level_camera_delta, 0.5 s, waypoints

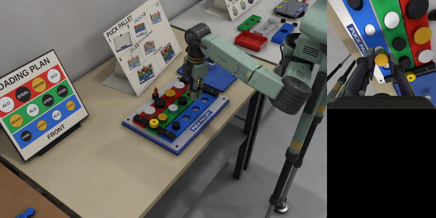R 126 864 1085, 1 100 1, -50 0 87, 28. Base. Camera 985, 1 66 75, 100 -1 0

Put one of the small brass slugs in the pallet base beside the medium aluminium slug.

R474541446499500501490 B500500500
